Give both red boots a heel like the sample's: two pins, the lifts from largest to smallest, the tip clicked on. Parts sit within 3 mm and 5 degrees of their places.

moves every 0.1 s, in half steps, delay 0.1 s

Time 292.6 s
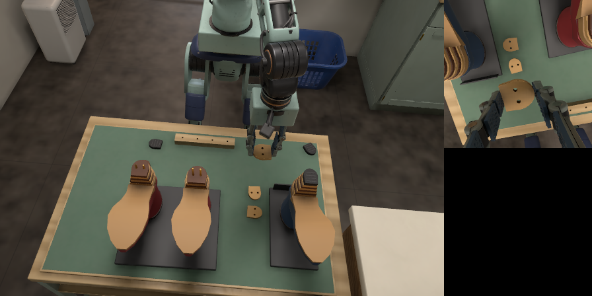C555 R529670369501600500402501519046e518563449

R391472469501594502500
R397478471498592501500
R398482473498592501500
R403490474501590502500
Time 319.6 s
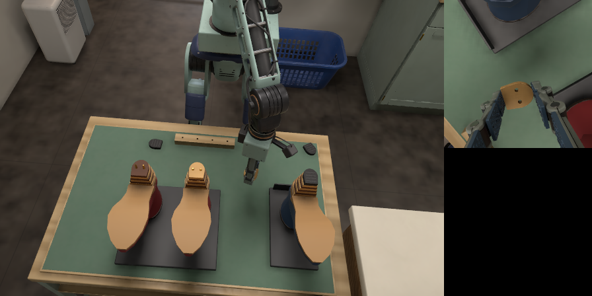C555 R529694372500600499452500412043e509571440

R437398507503588501500
R435412504503588501500
R427422499501592502500
R422434495501592502500
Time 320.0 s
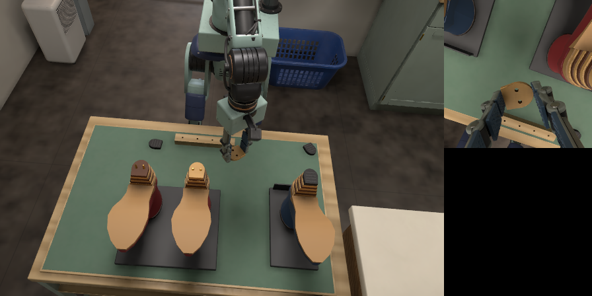C555 R515673373500600500407500462043e509563451

R418446491500592500500
R415460486500590500500
R408468483500590500500
R403480478500590500500
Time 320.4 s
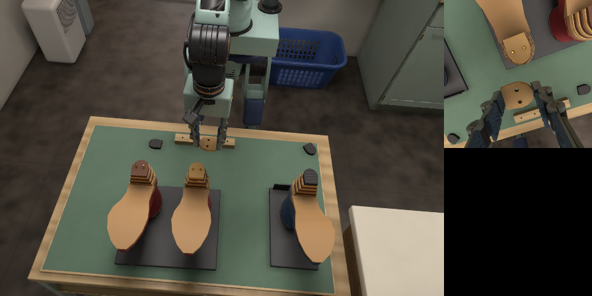C555 R496663370501600500405501531043e507562451

R397488475501592502500
R395496472501592502500
R393502468498590501500e464540463
R394508470498586501500e460544464
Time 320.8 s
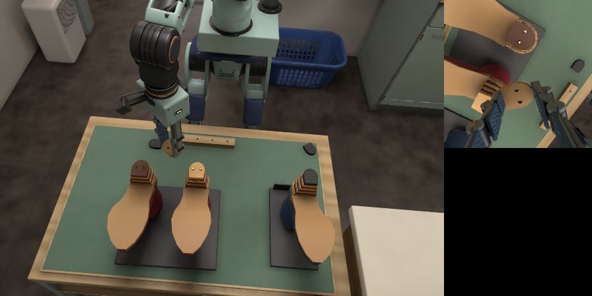C555 R473662364501600501447500585043e501570444

R400510473499580503500
R421512477499566503500
R440514482499552503500
R463512489498532501500
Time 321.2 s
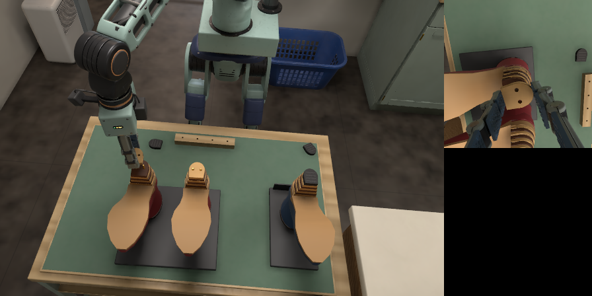C555 R454664359500600501497499600043e494580436

R483512494498518501500
R493506500
hold
R500500500
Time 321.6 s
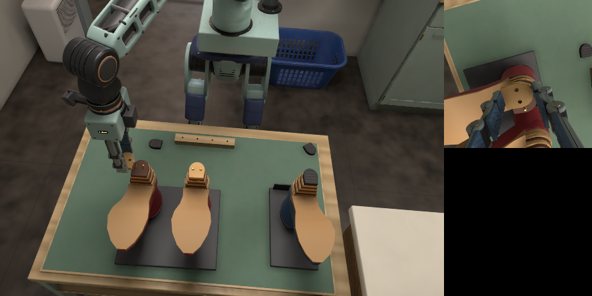C555 R452666359500600500505500600043e493581435

hold
hold
R510500501
R519502500
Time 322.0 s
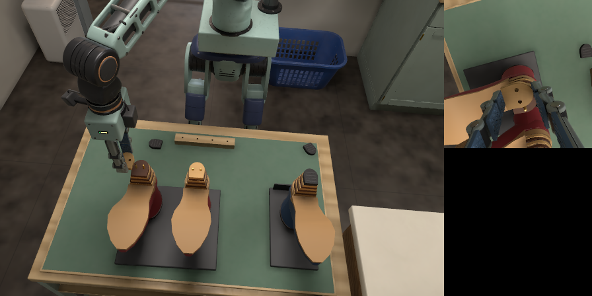C555 R452666359500600500505500600043e493581435

R526506501
R526508501
R522508501
R514508501
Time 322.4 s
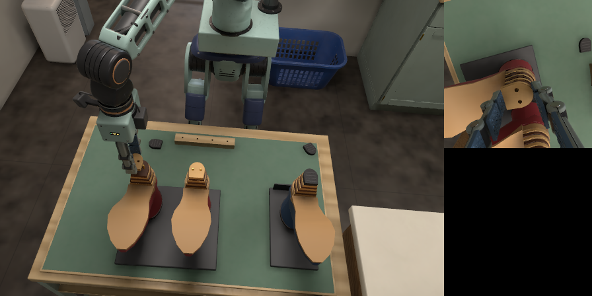C555 R458667359500600500505500600043e496579436

R509508499
R504506500
R503508501
R500510500
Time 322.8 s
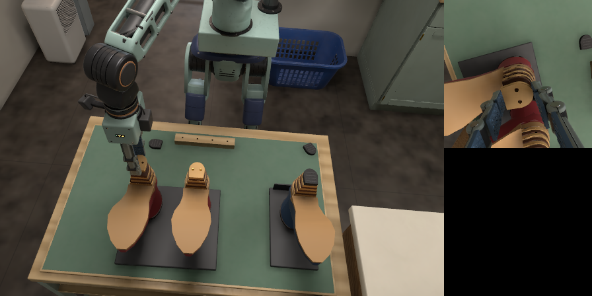C555 R459669359500600500505500600043e497579436

R500512500
R498512501
R500512500
R500510500
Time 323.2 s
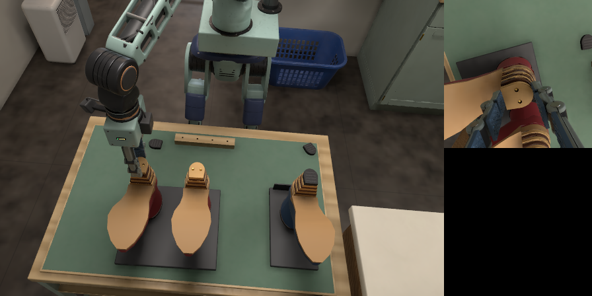C555 R459672359500600500505500600043e497580435

R500508500
R500506500
hold
hold
R500502500500500500511
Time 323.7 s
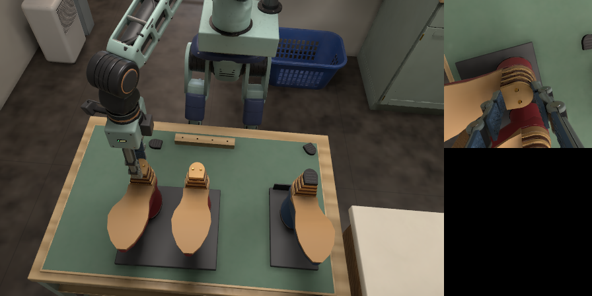C555 R459673359500600500505500600043e497580435

hold
hold
hold
hold
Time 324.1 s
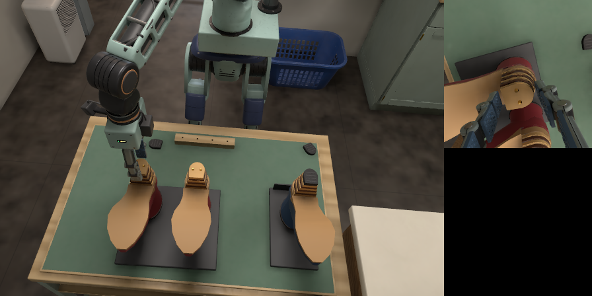C555 R459673359500600500505500600054e497580435

hold
R500496500
R500490500
R499482503500494500500
R501474509500482500500
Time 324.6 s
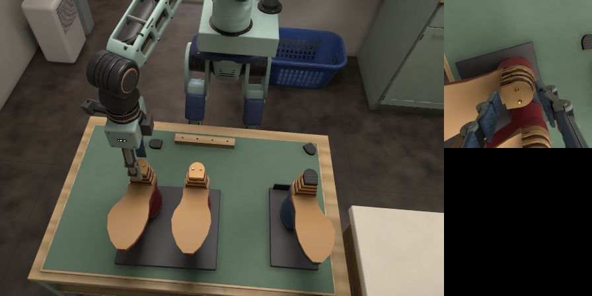C555 R459672359500600500504500600054e497579436

R501472521500462500500
R501474532500440500500
R500482542500424500500
R497492550500412500500
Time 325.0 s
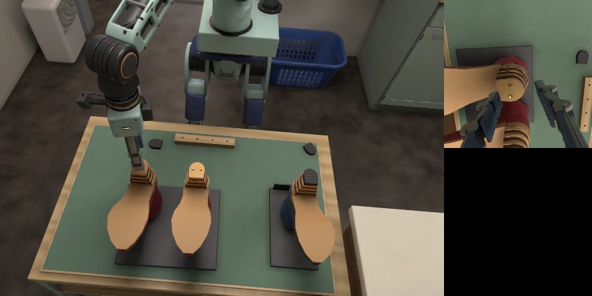C555 R459666364500600499469500595054e496572443

R499502557502404499497
R500510558502404499500
R498520559500404500500
R497530562500406500500
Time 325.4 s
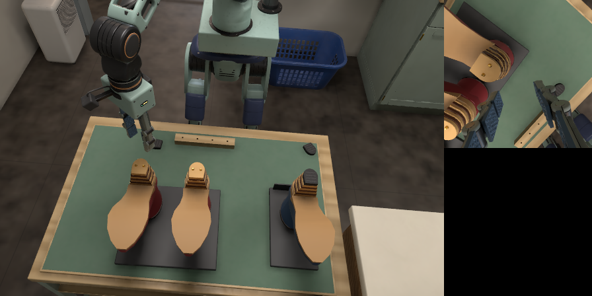C555 R459667377500600499414500551051e493565453

R497538562503406501500
R497546562503406501500
R497554562502406499500
R496562563502404499500
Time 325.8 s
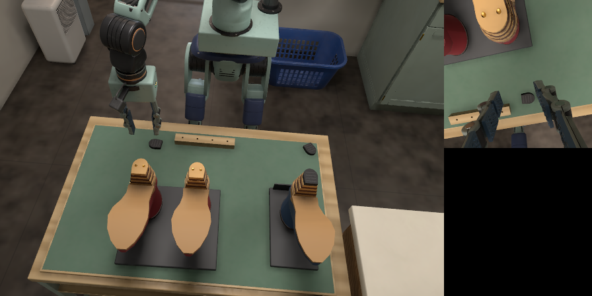C555 R458676391500600500402500481051e489561461

R495572561500404500500
R496580560500406500500
R498586559502408499500e451520511
R498594555502412499500
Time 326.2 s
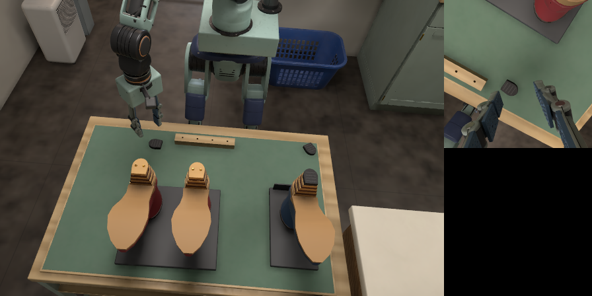C555 R458693404500600500439500420051e480564464

R497590541500430500500
R499578529500450500500
R499558517500470500500
R500536507500488500500
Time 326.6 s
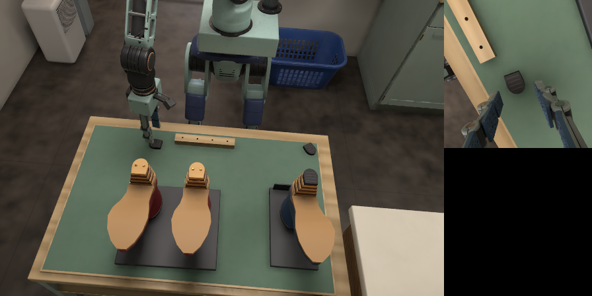C555 R457712413501600500483500401051e472571461

R501518502
hold
hold
hold
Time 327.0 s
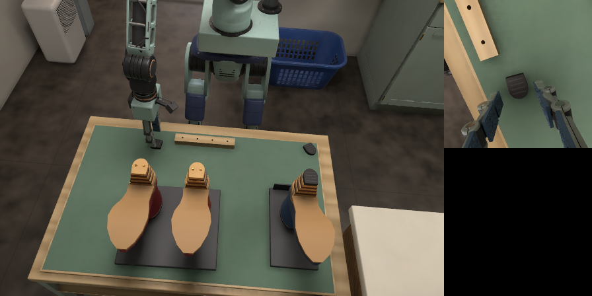C555 R457715413500600500486500401051e471572460

hold
R498512501
R498524501500498500500
R498530501
R499532503
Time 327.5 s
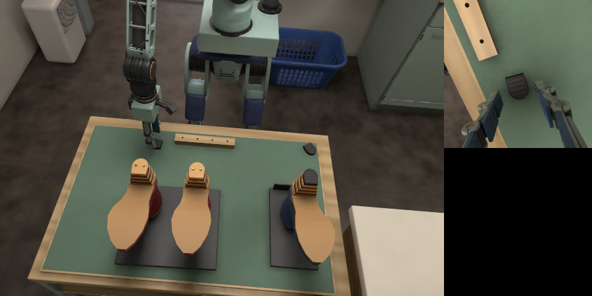C555 R457719413500600500486500401051e469575458

R500528500
R500522500
R500512500
R500506500
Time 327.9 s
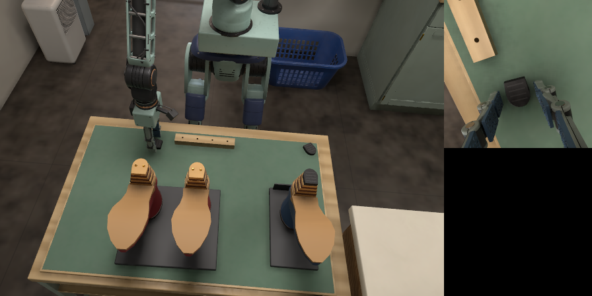C555 R457724414501600500486501401051e468578455

hold
hold
R500500500498500501471
hold
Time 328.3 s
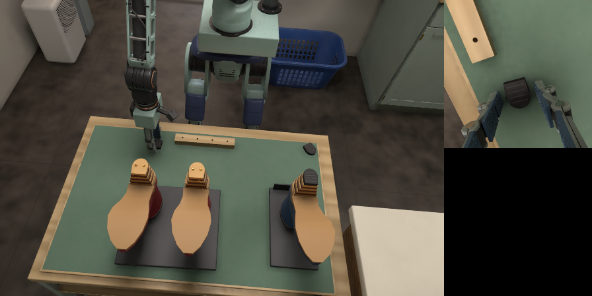C555 R457725413500600500486500401051e468578455

hold
hold
hold
hold
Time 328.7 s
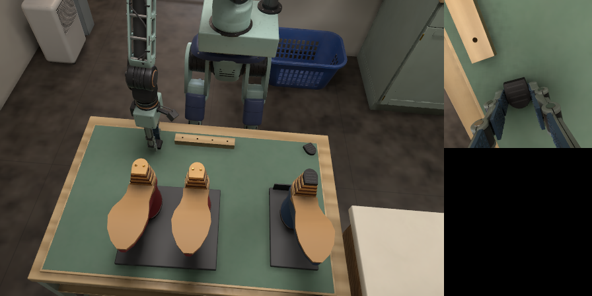C555 R457725414500600500486500401034e468578455

hold
hold
hold
hold
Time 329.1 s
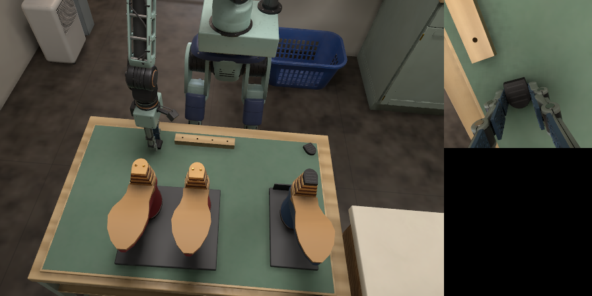C555 R457725414500600500486500401034e469578455

R500494500
R502486499
R502466496502502499500
R507446491502508499500
R513428476500518500500
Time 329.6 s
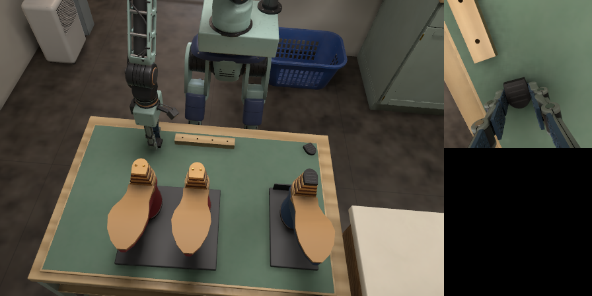C555 R457719413500600500485500401034e471573458

R523414461500528500500
R530408449500536500500
R535408442500540500500
R538412438502542499500
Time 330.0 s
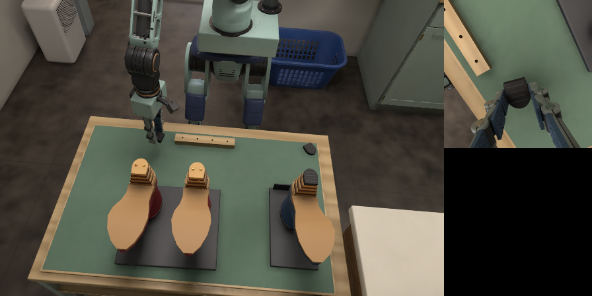C555 R463700404500600500462500407034e481565461

R539416433501546497500
R541416429499548498500
R541420429499550498500
R544424425500552500500
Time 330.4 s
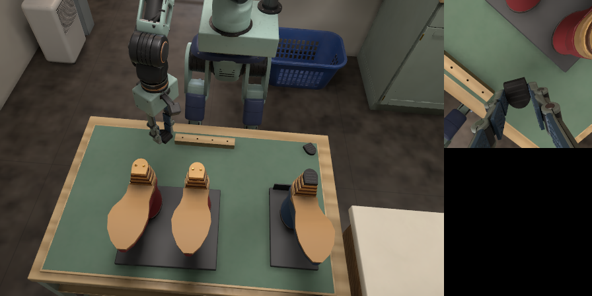C555 R472681389501600500433500426034e490562459

R546432421500554500500
R549442417498556501500
R553450413498558501500
R553468413500558500500
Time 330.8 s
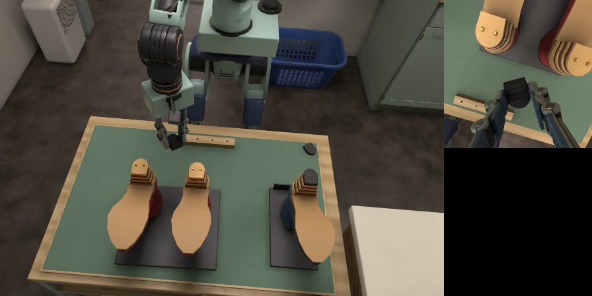C555 R482666371500600499408500460034e498565451

R550484416500554500500
R541502432500544500500
R532510448498534501500
R518514468498522501500
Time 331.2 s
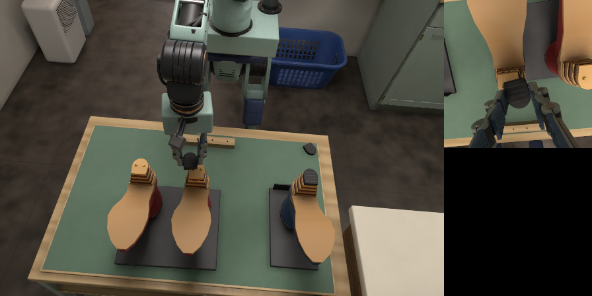C555 R492664354500600501400500497034e503575438

R509512483497510499500
R503508493499504498500
hold
R500500500
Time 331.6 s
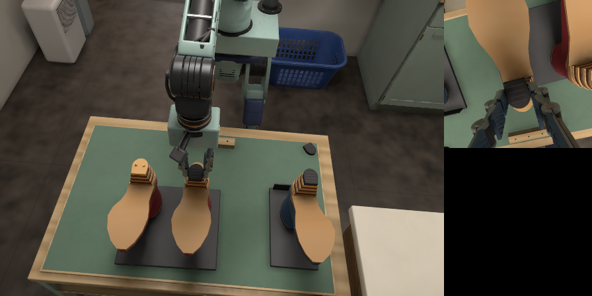C555 R494666351500600500400500505034e503577436

hold
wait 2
R500502507
R500504516
R499504522
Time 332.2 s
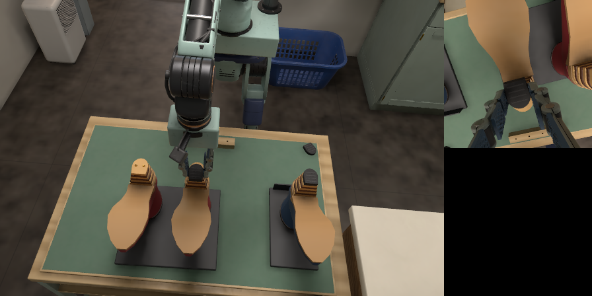C555 R494666351500600500400500504034e503576437

R499506522
R500508516
R500508512
R500508507
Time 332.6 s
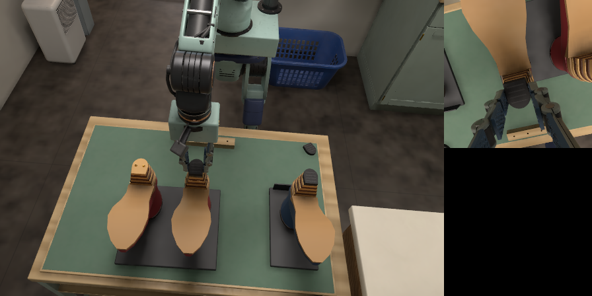C555 R494667356500600500400500504034e503573440

R499508503
R500508500
R500510500
R500510500
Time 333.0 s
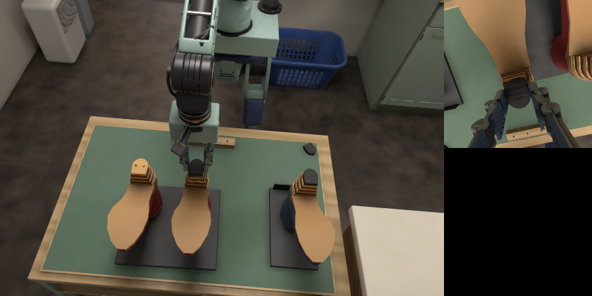C555 R494669357500600500400500504034e503573440

R500512500
R500514500
R500520500
R500526500
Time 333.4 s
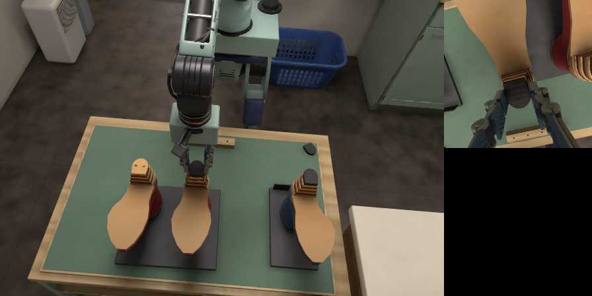C555 R494670357500600499400500504034e503573440

R500534500
R500538500
R500542500
R500542500
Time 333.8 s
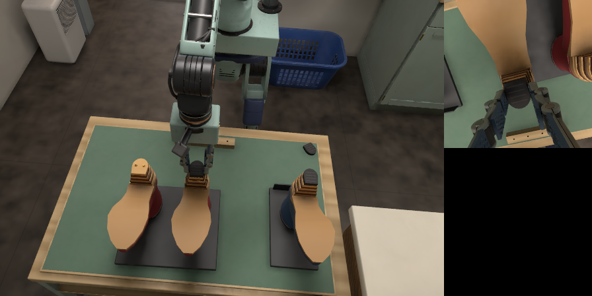C555 R494671357500600499400500504034e503573440

hold
hold
R500540500
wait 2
R500530500
R500520500
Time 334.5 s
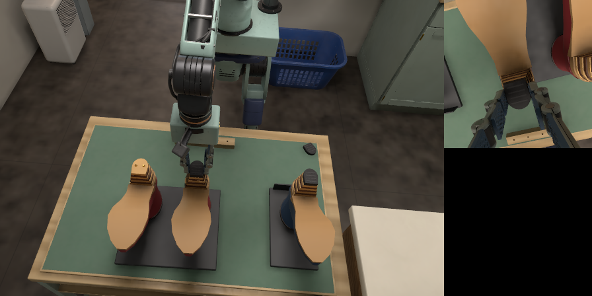C555 R494671357500600499400500504034e503573440

R500510500
R500502500
R500498500
R500496500
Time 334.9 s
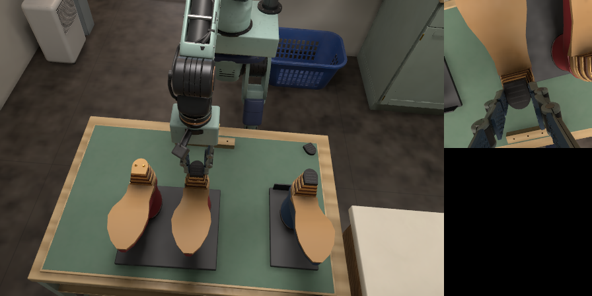C555 R494671357500600500400500504034e503573440

hold
R500494500
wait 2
R500494500500500500515
hold
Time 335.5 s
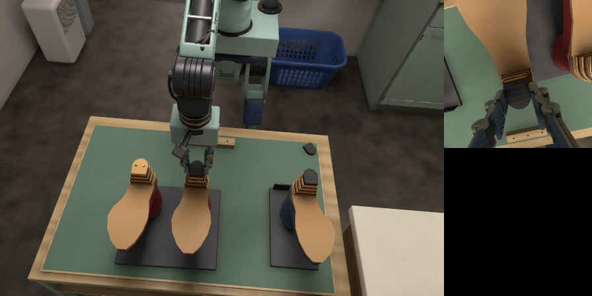C555 R494671357500600500400500504034e503573440

hold
hold
hold
hold
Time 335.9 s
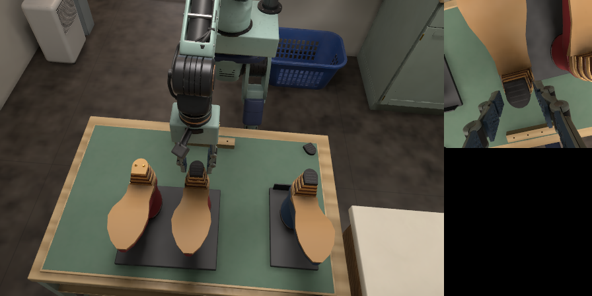C555 R494670356500600500400500504049e503573440

R500498500
R500494500
R505484504500502500500
R512476509500506500500
R528474520500512500500
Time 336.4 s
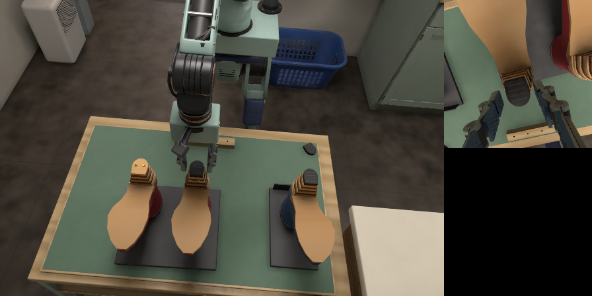C555 R495668357500600500400500506049e504571441

R551478535500520500500
R575490548500526500510
R589506556500532500500
R596520559500534500500
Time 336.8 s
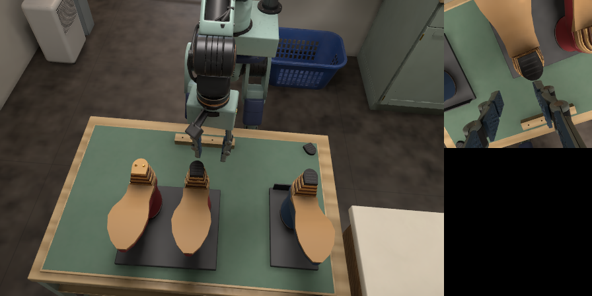C555 R508664365500600499403500522052e512563450

R595532558500532500500
R597542557502530499500
R594546556502530499500
R593548554502530499500
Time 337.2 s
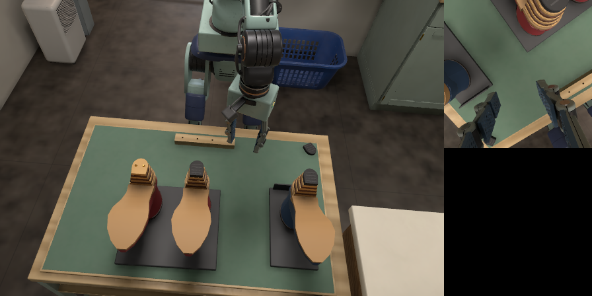C555 R529672378500600499411500545059e521559456

R593550554500528500500
R590552553500528500500
R590554553502528499500
R589554552502528499500
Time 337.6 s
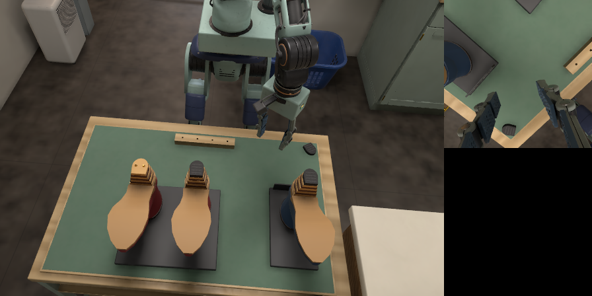C555 R550683390499600500423500564059e531560457

R591558551499528498500
R588560550499526498500
R585562549502526499500
R584564548502526499500
